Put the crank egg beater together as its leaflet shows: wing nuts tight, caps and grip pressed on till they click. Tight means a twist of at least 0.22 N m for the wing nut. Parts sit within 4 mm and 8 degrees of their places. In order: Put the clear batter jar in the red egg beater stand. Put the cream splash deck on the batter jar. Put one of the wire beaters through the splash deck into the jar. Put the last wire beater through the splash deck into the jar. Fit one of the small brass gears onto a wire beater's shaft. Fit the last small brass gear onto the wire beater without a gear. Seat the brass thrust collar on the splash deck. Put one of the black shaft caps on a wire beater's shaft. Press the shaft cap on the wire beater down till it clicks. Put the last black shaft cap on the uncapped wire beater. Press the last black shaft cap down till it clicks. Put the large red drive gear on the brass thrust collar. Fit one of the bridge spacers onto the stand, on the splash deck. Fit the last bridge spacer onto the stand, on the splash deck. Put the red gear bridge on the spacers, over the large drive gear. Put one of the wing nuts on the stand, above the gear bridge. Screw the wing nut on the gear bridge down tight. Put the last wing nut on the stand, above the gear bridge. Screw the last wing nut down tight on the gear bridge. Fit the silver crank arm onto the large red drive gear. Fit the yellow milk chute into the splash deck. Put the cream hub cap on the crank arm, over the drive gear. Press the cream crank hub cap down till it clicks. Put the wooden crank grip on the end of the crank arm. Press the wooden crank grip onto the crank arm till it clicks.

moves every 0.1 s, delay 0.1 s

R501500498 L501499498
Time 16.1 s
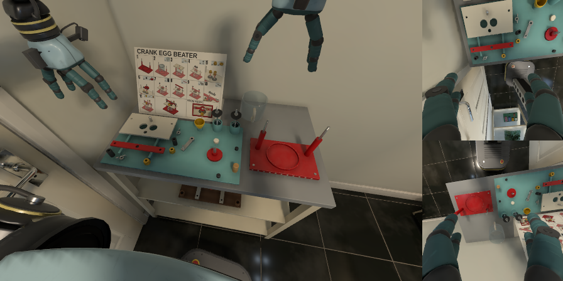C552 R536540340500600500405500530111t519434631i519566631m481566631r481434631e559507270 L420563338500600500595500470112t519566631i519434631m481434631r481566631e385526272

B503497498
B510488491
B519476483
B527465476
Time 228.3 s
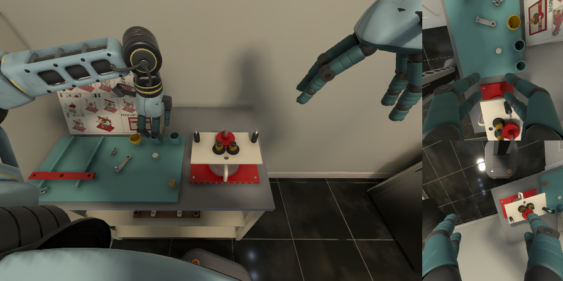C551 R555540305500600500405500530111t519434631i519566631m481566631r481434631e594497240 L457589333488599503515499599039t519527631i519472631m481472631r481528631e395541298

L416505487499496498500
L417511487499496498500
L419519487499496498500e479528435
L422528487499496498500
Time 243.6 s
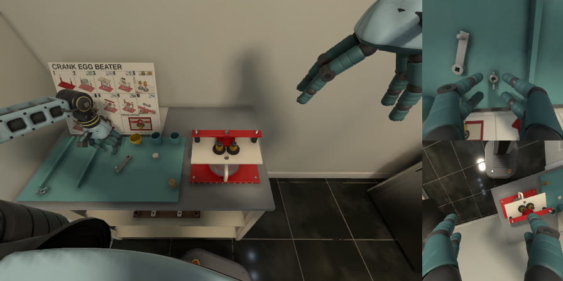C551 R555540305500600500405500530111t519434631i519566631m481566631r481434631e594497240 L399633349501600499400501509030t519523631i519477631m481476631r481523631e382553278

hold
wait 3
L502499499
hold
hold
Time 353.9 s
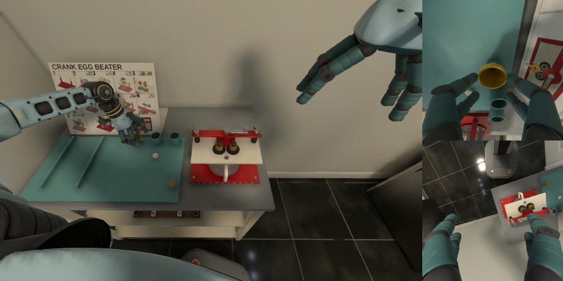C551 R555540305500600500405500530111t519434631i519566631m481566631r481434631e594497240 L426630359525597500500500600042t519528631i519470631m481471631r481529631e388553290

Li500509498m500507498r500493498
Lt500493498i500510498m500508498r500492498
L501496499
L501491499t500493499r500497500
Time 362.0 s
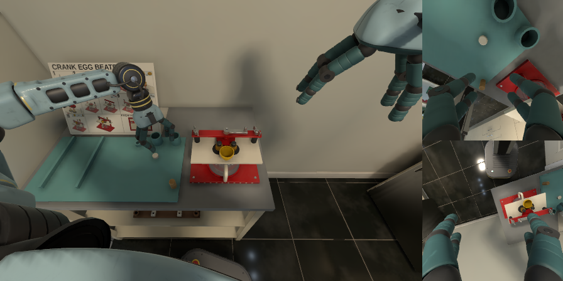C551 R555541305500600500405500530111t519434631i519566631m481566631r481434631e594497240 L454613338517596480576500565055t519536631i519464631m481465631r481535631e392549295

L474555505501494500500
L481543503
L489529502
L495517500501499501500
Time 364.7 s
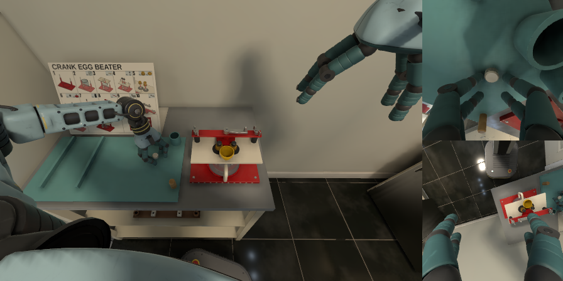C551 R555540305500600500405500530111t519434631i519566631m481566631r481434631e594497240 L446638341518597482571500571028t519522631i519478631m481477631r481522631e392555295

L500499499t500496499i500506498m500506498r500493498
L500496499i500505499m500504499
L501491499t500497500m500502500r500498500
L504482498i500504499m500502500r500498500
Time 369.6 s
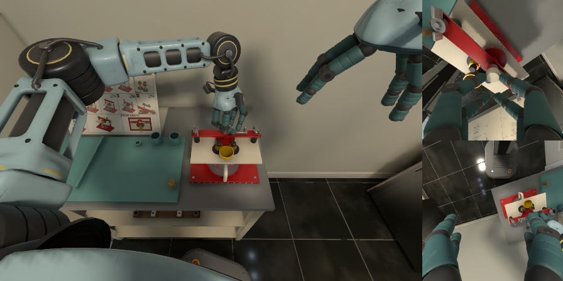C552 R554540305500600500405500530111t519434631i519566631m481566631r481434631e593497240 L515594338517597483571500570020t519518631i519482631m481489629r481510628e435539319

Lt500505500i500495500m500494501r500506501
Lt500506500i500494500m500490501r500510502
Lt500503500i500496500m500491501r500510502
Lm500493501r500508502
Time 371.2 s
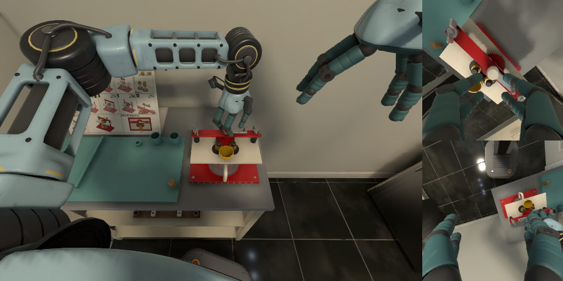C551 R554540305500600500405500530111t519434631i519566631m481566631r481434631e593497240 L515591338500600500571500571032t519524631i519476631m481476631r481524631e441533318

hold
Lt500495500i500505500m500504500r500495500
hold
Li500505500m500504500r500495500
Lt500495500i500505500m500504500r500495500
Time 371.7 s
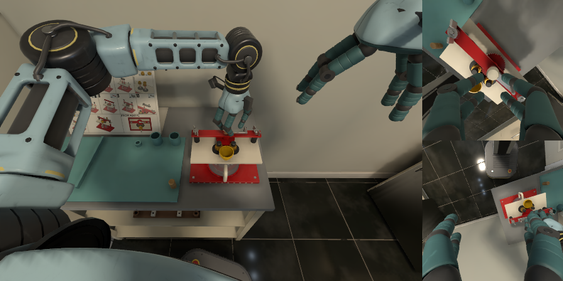C552 R554540305500600500405500530111t519434631i519566631m481566631r481434631e593497240 L515591338500600500571500571026t519521631i519479631m481479631r481521631e441533318

Lt500495500i500505500m500504500r500495500
Li500505500m500504500r500495500
Lt500495500i500505500m500504500r500495500
Lt500495500i500505500m500504500r500495500
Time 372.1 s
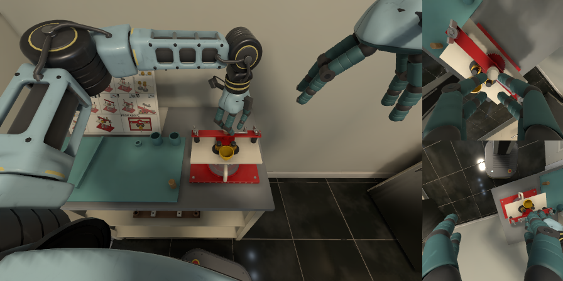C552 R554540305500600500405500530111t519434631i519566631m481566631r481434631e593497240 L515591338500600500571500571015t519515631i519484631m481483631r481516631e441533318

Lt500495500i500505500m500504500r500495500
Lt500495500i500505500m500504500r500495500
Lt500495500i500505500m500504500r500495500
Lt500495500i500505500m500504500r500495500
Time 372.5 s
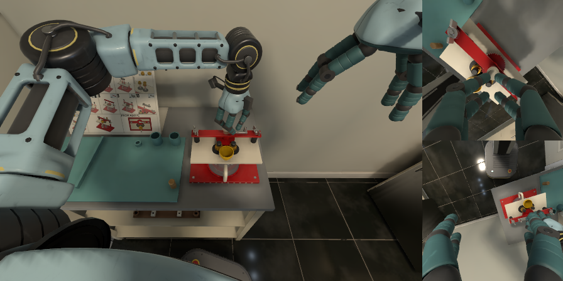C552 R554540305500600500405500530111t519434631i519566631m481566631r481434631e593497240 L515591338500600500571500571004t519510631i519489631m481487631r481510631e441533318

L500500498t500496500i500505500m500504500r500495500
L500504498t500493497i500512495m500511496r500489495
L500509498t500482490i500528483m500526485r500474484
L500511498t500486493i500521488m500520490r500480489
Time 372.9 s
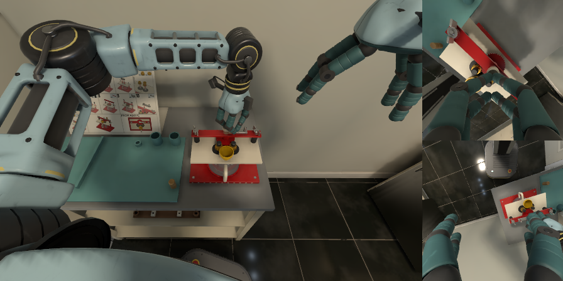C552 R554540305500600500405500530111t519434631i519566631m481566631r481434631e593497240 L515591338500600500571500571000t519506631i519493632m481491631r481506631e441533318

L500511499t500493497i500511495m500509496r500491496
L500512500t500484491i500525485m500523487r500477486
L500513500t500474482i500538470m500536472r500464470
L500513500t500471478i500541463m500540465r500460463
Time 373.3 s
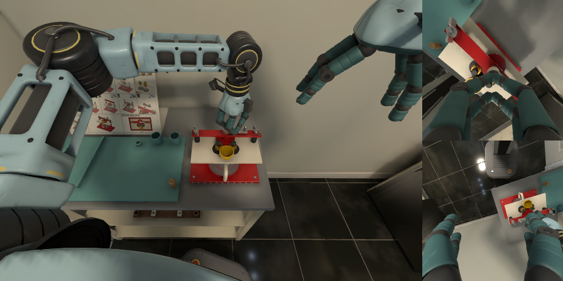C551 R555540305500600500405500530111t519434631i519566631m481566631r481434631e594497241 L516593339500600501571499571000t519505630i519495630m481493630r481504630e442534319

L500512500t500471479i500541464
L501507501m500539466r500461464
L501501501
L500497501
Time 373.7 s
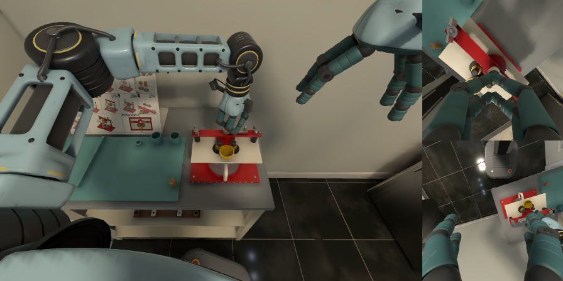C551 R555541305500600500405500530111t519434631i519566631m481566631r481434631e594497241 L516593339499600501570500571000t519504630i519495630m481494630r481503630e442534320

L500495500
L500495499
L499495498
hold
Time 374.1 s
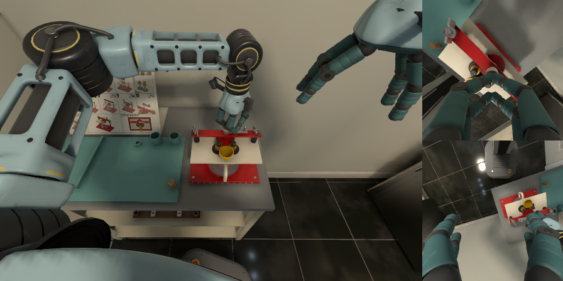C552 R555541305500600500405500530111t519434631i519566631m481566631r481434631e593497240 L515592338500600500571500571000t519504630i519495630m481494630r481503630e441533318

hold
hold
hold
Lt500474481i500538467m500536469r500464467
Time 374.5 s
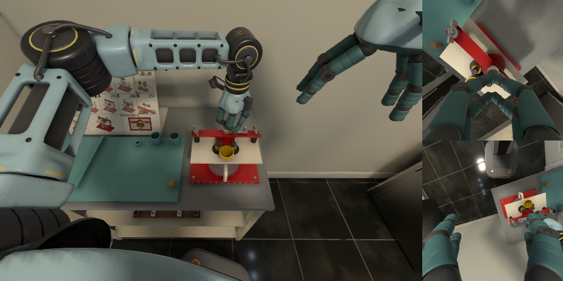C551 R554540305500600500405500530111t519434631i519566631m481566631r481434631e593497240 L515591338500600500571500571000t519504630i519495630m481494630r481503630e441533318

Lt500480487i500532476m500530478r500470476
Lt500484489i500527480m500525481r500475480
Lt500499496i500509492m500508492r500493492
Lt500517501i500486500m500487500r500516500
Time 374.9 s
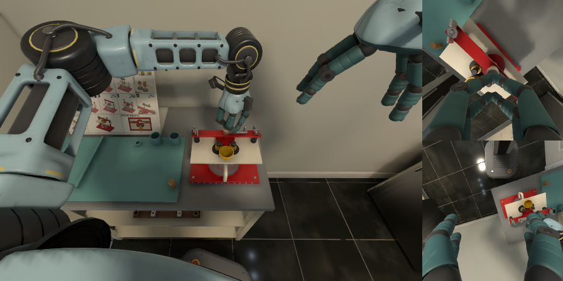C552 R554540305500600500405500530111t519434631i519566631m481566631r481434631e593497240 L515591338500600500571500571000t519505629i519495630m481494629r481503630e441533318

Lt500523502i500477502m500479502r500524502
hold
Lt500510501i500486502m500487502r500514502
Lt500502500i500495500
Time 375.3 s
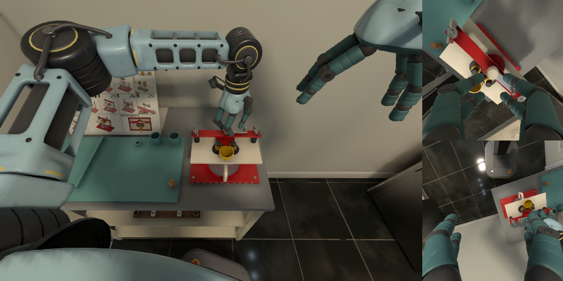C552 R554540305500600500405500530111t519434631i519566631m481566631r481434631e593497240 L515591338500600500571500571034t519526631i519476631m481476630r481524631e441533318

Lt500499500i500499500m500499500r500501500
hold
Lt500498500i500501500m500501500r500499500
hold
Lm500501500r500499500
Li500501500m500501500r500499500
hold
L499499499495500495500t500499500i500501500m500501500r500499500
L498499500486500486500i500501500r500499500
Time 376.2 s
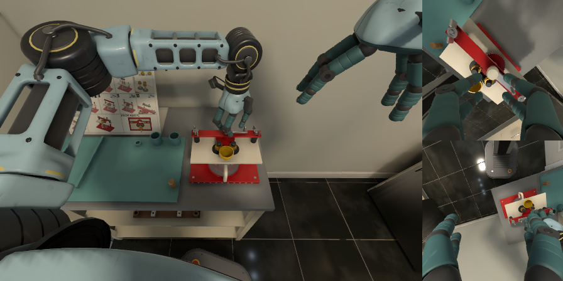C552 R554540305500600500405500530111t519434631i519566631m481566631r481434631e593497240 L515591338500600500571500571034t519525631i519475631m481475631r481525631e441533318

L497504501483501482500
L497511501486501485500
L498514500
hold
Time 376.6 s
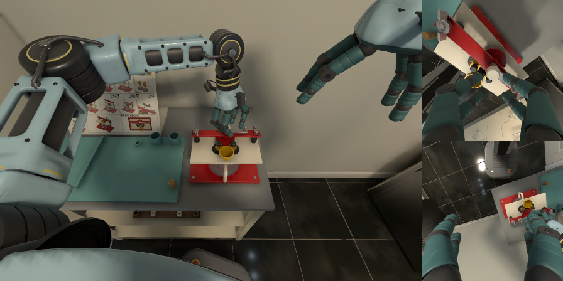C552 R555540305500600500405500530111t519434631i519566631m481566631r481434631e594497239 L515593338515598485571500570032t519524631i519476631m481475631r481524631e436538319

L500505499
Le501498500
hold
hold
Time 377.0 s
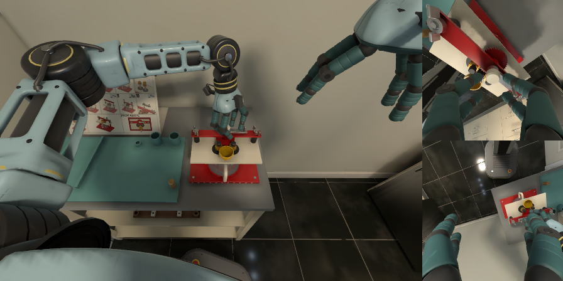C552 R554540305500600500405500530111t519434631i519566631m481566631r481434631e593497240 L515595338517597483571500570032t519524631i519476631m481475631r481524631e434540319

hold
hold
Lt500490500i500510500m500511500r500490500
Lt500498499i500505499m500504499r500495499
Lt500497500i500504500m500503500r500496500
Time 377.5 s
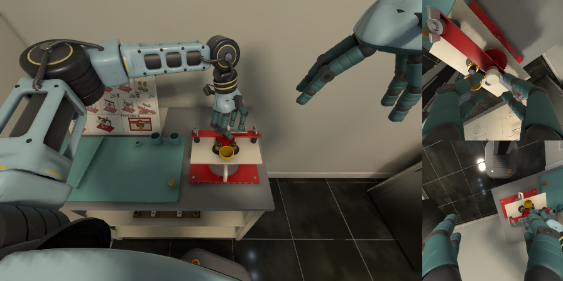C552 R554541305500600500405500530111t519434631i519566631m481566631r481434631e593497240 L515595338517597483571500570029t519522631i519477631m481477631r481523631e434539319

Li500505500m500504500r500495500
Lt500501501m500503501
Lm500504500
Lt500499500i500502500m500501500r500499500
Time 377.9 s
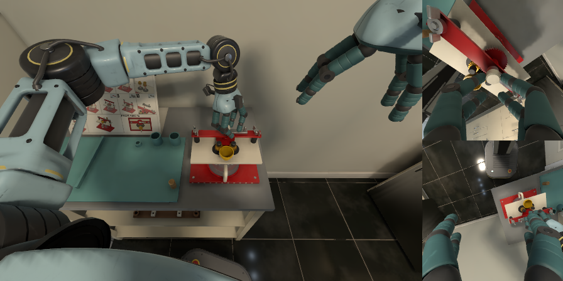C552 R554541305500600500405500530111t519434631i519566631m481566631r481434631e593497240 L515595338517597483571500570021t519520631i519483631m481483631r481516631e434539319

L500500499t500495498i500506497m500505498r500495498
Li500507497m500505498r500495498
Lt500495499
L500498499
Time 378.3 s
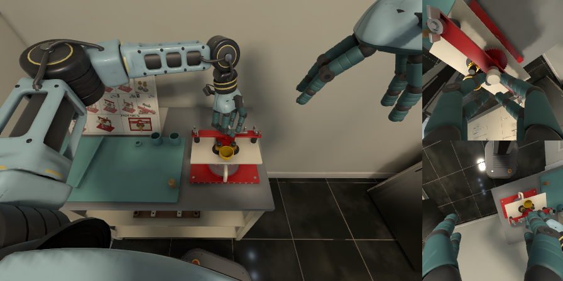C552 R554541305500600500405500530111t519434631i519566631m481566631r481434631e593497240 L515595338517597483571500570019t519519630i519484631m481487629r481511630e434539319

L500494499i500507498
L500493499
Lr500499500
Li500508498m500501500
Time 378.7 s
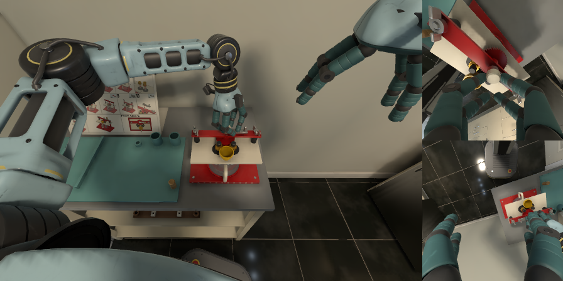C552 R554541305500600500405500530111t519434631i519566631m481566631r481434631e593497239 L515595338517597483571500570019t519519631i519483631m481488629r481510629e434539319

Lt500495498i500510496m500502499r500498499
Lr500498499
Li500510496
Lm500501500
L500499499
L500502499
L500503498
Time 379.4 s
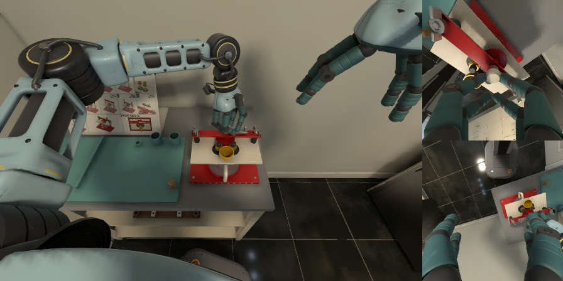C552 R554541305500600500405500530111t519434631i519566631m481566631r481434631e593497239 L515594338517597483571500570019t519519631i519483631m481490628r481508628e434539319

L500503498
hold
L499501499
hold
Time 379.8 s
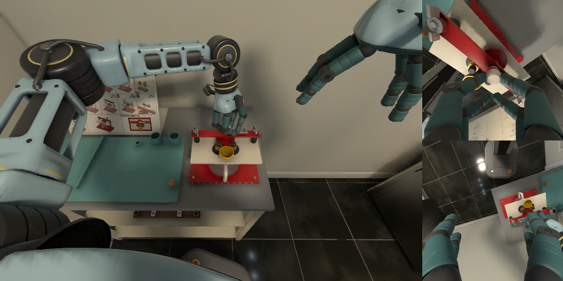C552 R554541305500600500405500530111t519434631i519566631m481566631r481434631e593497240 L515595338517597483571500570019t519519631i519484631m481490628r481508628e434539319

hold
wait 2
Lt500497499i500504499
L500499499t500500501i500499500
Lt500502500i500498500m500498500r500502500
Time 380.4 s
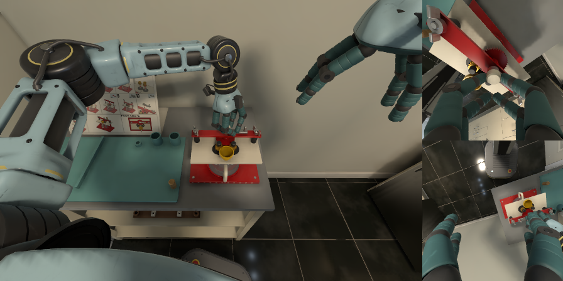C551 R554541305500600500405500530111t519434631i519566631m481566631r481434631e593497240 L515595338517597483571500570019t519519631i519484631m481490628r481508628e434540319

Lt500504500i500496500m500495500r500505500
Lt500508499i500491499m500488501r500513501
Lt500507500i500492500m500487502r500514502
Lt500503500m500489502r500512502
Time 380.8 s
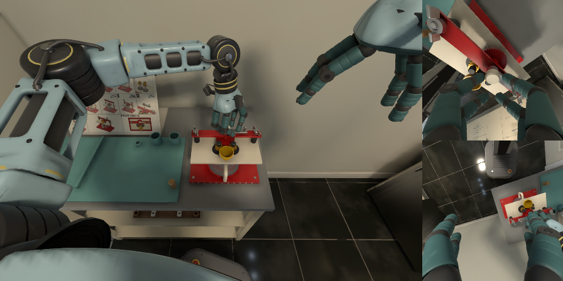C552 R554541305500600500405500530111t519434631i519566631m481566631r481434631e593497240 L515595338517597483571500570027t519523631i519480631m481486629r481512628e435539319

Lr500508502
Lm500496501
hold
L499495499
L499488499r500501500
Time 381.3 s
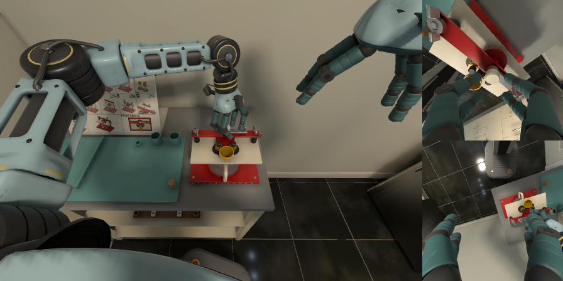C552 R554541305500600500405500530111t519434631i519566631m481566631r481434631e593497240 L515595338517597483571500570036t519526631i519474631m481475631r481525631e435539319

L495479496m500499500
L489471492
L475471484
L458479473
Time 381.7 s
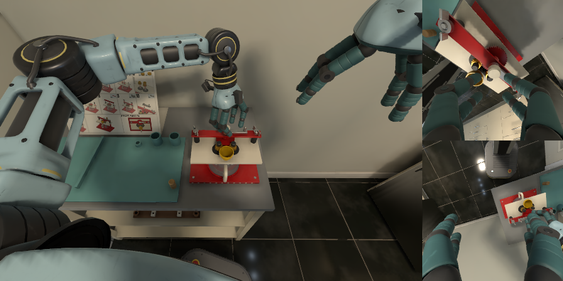C552 R554541305500600500405500530111t519434631i519566631m481566631r481434631e593497239 L514590337517597483571499570036t519526631i519474631m481474631r481526631e433538318

L444489465
L436498459499500500500
L434510458
L438524459498500500500
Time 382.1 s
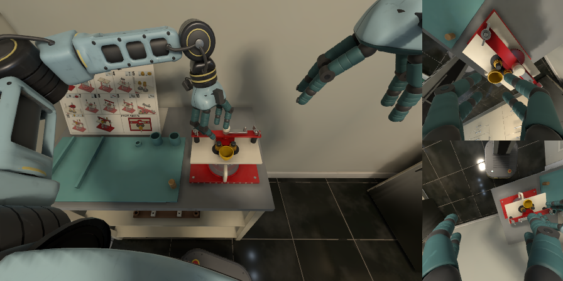C552 R554541305500600500405500530111t519434631i519566631m481566631r481434631e593497240 L502585330518597484571499570036t519526631i519474631m481474631r481526631e417537313

L445540464
L454554469
L462564474
L467568476e473522474
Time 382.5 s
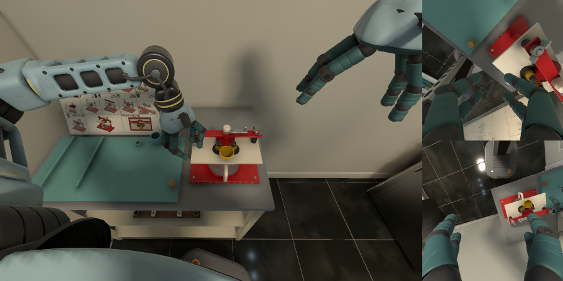C551 R555541305500600500405500530111t519434631i519566631m481566631r481434631e594497240 L484593319519597484571498571036t519526631i519474631m481474631r481526631e399543303

L472566479e478518478
L476561481
L481551485500500500500
L487539489
